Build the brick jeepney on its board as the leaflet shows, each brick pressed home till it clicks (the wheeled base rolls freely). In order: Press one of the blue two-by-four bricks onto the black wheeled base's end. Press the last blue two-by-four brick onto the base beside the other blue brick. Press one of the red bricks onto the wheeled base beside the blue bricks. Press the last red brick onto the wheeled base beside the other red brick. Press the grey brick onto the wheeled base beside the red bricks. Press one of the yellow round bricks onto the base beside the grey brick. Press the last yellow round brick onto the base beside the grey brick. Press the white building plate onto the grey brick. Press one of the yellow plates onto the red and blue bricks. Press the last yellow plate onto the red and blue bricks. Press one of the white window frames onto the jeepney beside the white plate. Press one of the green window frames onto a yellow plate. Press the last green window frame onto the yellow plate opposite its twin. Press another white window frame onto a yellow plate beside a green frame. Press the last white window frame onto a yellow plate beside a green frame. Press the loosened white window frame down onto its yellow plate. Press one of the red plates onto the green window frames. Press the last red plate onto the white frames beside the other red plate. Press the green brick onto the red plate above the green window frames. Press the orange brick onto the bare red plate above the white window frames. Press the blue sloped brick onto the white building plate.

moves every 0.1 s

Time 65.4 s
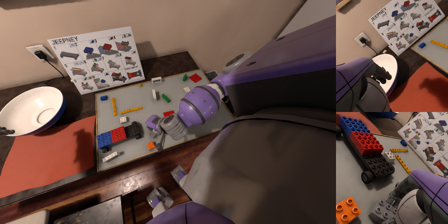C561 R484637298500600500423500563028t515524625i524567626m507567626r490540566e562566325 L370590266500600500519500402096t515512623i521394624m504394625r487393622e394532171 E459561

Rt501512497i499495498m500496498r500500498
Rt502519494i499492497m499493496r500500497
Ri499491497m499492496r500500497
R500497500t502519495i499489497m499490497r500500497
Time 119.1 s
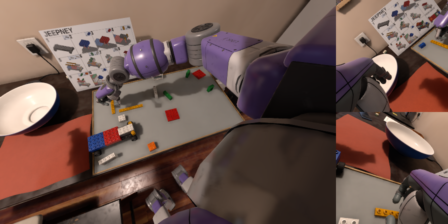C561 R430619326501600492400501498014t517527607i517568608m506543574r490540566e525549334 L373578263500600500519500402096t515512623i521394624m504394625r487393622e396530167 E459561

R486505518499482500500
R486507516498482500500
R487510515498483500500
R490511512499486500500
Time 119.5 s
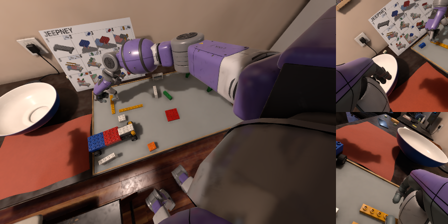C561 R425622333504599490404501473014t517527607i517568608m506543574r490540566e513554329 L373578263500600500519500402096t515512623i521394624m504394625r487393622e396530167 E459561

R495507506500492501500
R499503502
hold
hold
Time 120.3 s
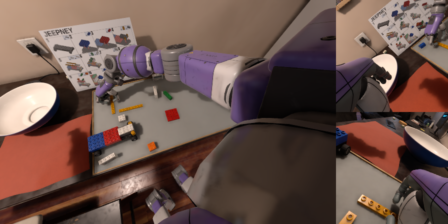C561 R423629335504599490406500466014t517527607i517568608m506543574r490540566e508557324 L373579263500600500519500402096t515512623i521394624m504394625r487393622e396530167 E459561

R499515500501501500500
R499510500
R500508500
R500504500
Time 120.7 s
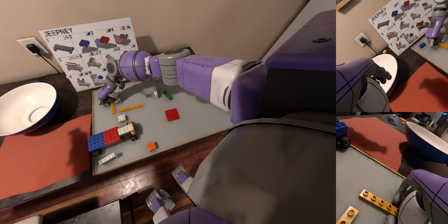C561 R423633335504599490406500467014t517527607i517568608m506543574r490540566e506560322 L373578263500600500519500402096t515512623i521394624m504394625r487393622e396530167 E459561

hold
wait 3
Rt500504500i500495500
hold
Ri501495500
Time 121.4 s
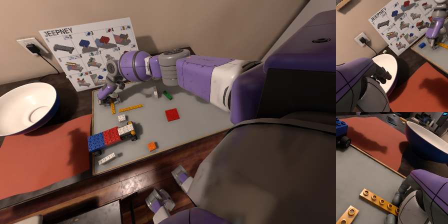C561 R423633335503599490406500467010t517529607i518564608m506543574r490540566e506560322 L373578263500600500519500402096t515512623i521394624m504394625r487393622e396530167 E459561

Rt500503500i501495500
Ri501495500
Rt500502500i500495500
Rt500499499i500499499
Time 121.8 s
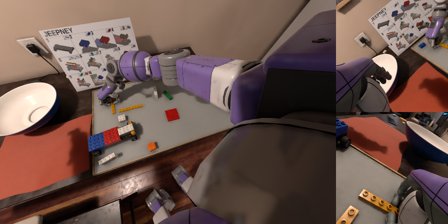C561 R423633335503599490406500467005t517532607i518559608m506543574r490540566e506560322 L373578263500600500519500402096t515512623i521394624m504394625r487393622e396530167 E459561

Rt500501498i500498498m500500499r500500499
Rt501503498i501497498m500500497r500500497
hold
R500498500t500503499i500496499m500500497r500500497
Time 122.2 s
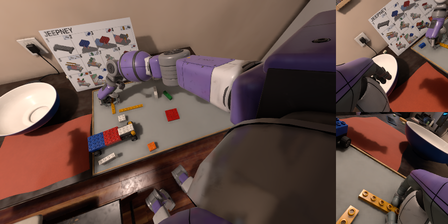C561 R423633335503599490406500467004t518532606i519559608m506543572r490540564e506560322 L373578263500600500519500402096t515512623i521394624m504394625r487393622e396530167 E459561

R500495500m500500497r500500497
R500492500i501495498m500500497
R500489500m500500497r500500497e503491506
R500486500
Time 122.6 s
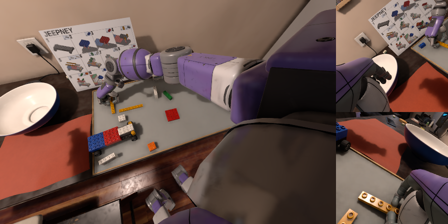C561 R423630335503600491406500467004t518533606i519559608m506543568r490540560e507558324 L373579263500600500519500402096t515512623i521394624m504394625r487393622e396530167 E459561

R500483500m500500497r500501498
R500486500
hold
Rm500501499r500501499
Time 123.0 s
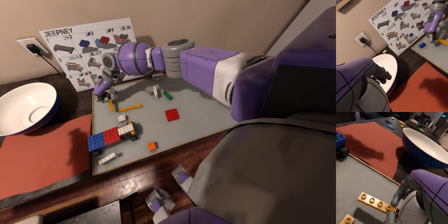C561 R423625335503600491406500467004t518533606i519559608m507543565r490541559e509555326 L373579263500600500519500402096t515512623i521394624m504394625r487393622e396530167 E459561

R500500500
hold
R500496497500503499500
R501489491499509499500
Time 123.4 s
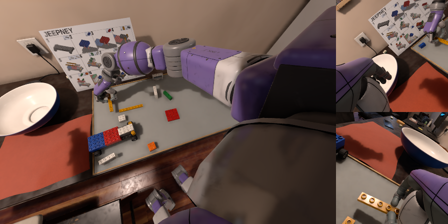C561 R423623334504599490405501470004t518533606i519559608m506544565r490542558e510555326 L373579263500600500519500402096t515512623i521394624m504394625r487393622e396530167 E459561

R502485486499514500500
R503488483499517500500
R502491482499518500500
R502493481498518500500e510484509
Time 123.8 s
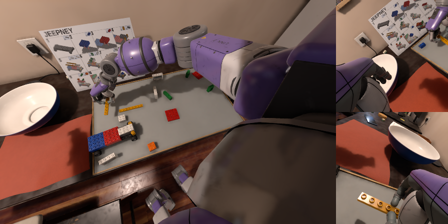C561 R424619327501599489400501494004t518533606i519559608m506544565r490542558e517550331 L373579263500600500519500402096t515512623i521394624m504394625r487393622e396530167 E459561

R503494481497518500500
R503495481498518500500
R503496481498518500500
R502496481498518500500
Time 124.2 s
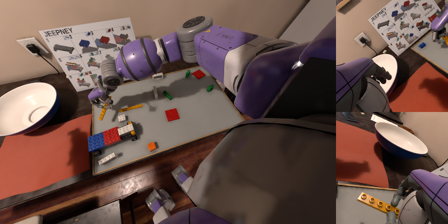C561 R425616319498599486402501520004t518533606i519559608m506544565r490542558e520546334 L373579263500600500519500402096t515512623i521394624m504394625r487393622e396530167 E459561

R502496481498518500500
R502496481498518500500
R502497482499518500500
R502497481499518501500e496510495
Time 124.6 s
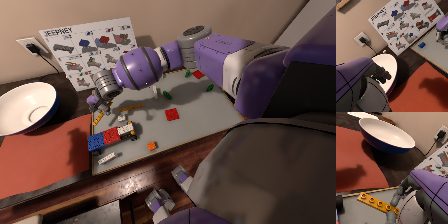C561 R426615310494599485411501545004t518533606i519559608m506544565r490542558e521551332 L373579263500600500519500402096t515512623i521394624m504394625r487393622e396530167 E459561

R502497481499518501500
R503498481499518500500
R503498481498518500500
R502498482499518501500
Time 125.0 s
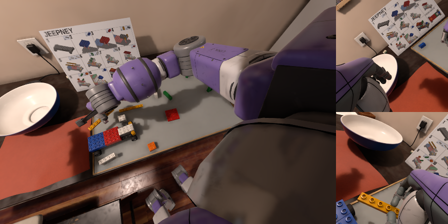C561 R427614303488598485425501567004t518533606i519559608m506544565r490542558e518556329 L373579263500600500519500402096t515512623i521394624m504394625r487393622e396530167 E459561

R502499481499518501500
R502500480499518501500e483512488
R502500480499518501500e482511487
R503502482500518501500
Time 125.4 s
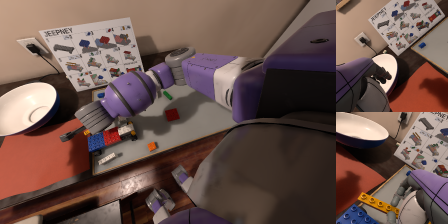C561 R428613295483598488446501584004t518533606i519559608m506544565r490542558e512561324 L373579263500600500519500402096t515512623i521394624m504394625r487393622e396530167 E459561

R502504483500516501500
R502509485500513500500
R501509490500509500500
hold
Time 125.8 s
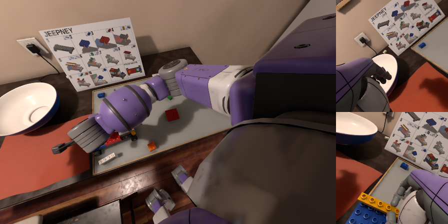C561 R428616289480598491461501592004t518533606i519559608m506544565r490542558e507567318 L373579263500600500519500402096t515512623i521394624m504394625r487393622e396530167 E459561

hold
hold
R500500500
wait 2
R502502499497500500500
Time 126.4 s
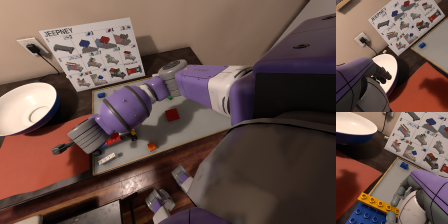C561 R428617289480598490461501592004t518533606i519559608m506544565r490542558e507567318 L373579263500600500519500402096t515512623i521394624m504394625r487393622e396530167 E459561

R503503499495501499500
R502503500
R501503500
hold
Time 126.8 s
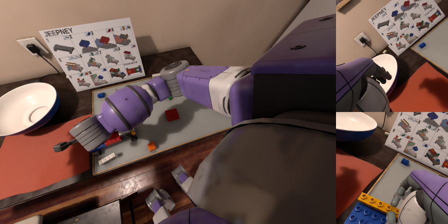C561 R429618289481597487462505592004t518533606i519559608m506544565r490542558e508568318 L373579263500600500519500402096t515512623i521394624m504394625r487393622e396530167 E459561

R500501500
Rt499501499i500495497
hold
hold
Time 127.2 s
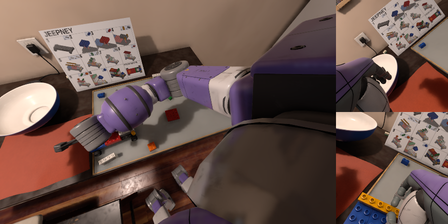C561 R429618289481597487462505592004t518532607i518559608m506544565r490542558e508568318 L373579263500600500519500402096t515512623i521394624m504394625r487393622e396530167 E459561

R500501500499499500500
R501502500
R501502500
hold
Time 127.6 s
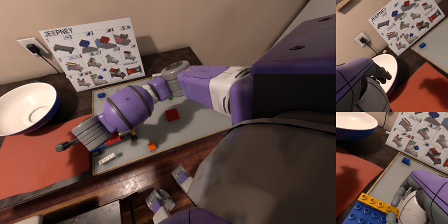C561 R429619289481597486461506592004t517532607i518559608m506544565r490542558e509568318 L373579263500600500519500402096t515512623i521394624m504394625r487393622e396530167 E459561

R499501500
R499501501
R500501500
R501501499
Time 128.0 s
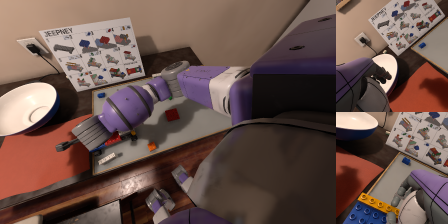C561 R429619289481597486461506592004t517532607i518559608m506544565r490542558e509568318 L373579263500600500519500402096t515512623i521394624m504394625r487393622e396530167 E459561

R500501500
hold
R500501500
R500502500
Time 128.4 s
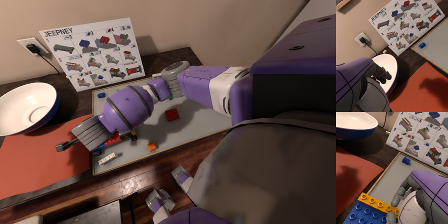C561 R429619289481597486461506592004t517532607i518559608m506544565r490542558e509568318 L373579263500600500519500402096t515512623i521394624m504394625r487393622e396530167 E459561

R500503500
R501504500
R501504500
hold
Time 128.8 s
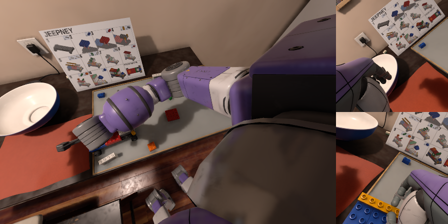C561 R429619289481597486461506592004t518532606i518559607m506544565r490542558e509569318 L373579263500600500519500402096t515512623i521394624m504394625r487393622e396530167 E459561

hold
hold
R500502500i501498499e498497501
R500500500t500499500i500499500
Ri500501500
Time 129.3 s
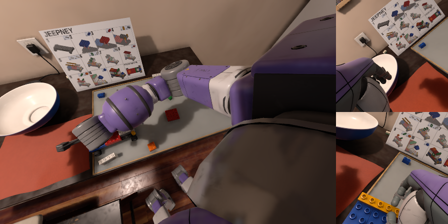C561 R429619289481597486461506592005t518532606i518559607m506544565r490542558e509568318 L373579263500600500519500402096t515512623i521394624m504394625r487393622e396530167 E459561

Rt500498500i500502500
Rt500497500i500503500
Rt500497500i500503500
Ri499505500m500499504r500499503
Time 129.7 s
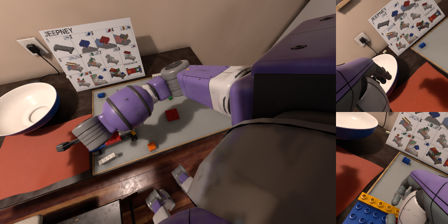C561 R429619289481597486461506592010t518529606i518562607m506544565r490542558e509568318 L373579263500600500519500402096t515512623i521394624m504394625r487393622e396530167 E459561

Rt500499500m500500506r500499505
Rm500500506r500499506
Rm500500505r500499505
R500499500
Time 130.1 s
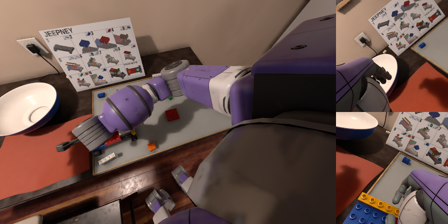C561 R429619289481597486461506592012t518528606i517566607m506544572r490540565e508568318 L373579263500600500519500402096t515512623i521394624m504394625r487393622e396530167 E459561

R499496499504500495500m500500502
R498493499508500489500r500500501
R498491498509500487500m500500501
R499491497509500488500
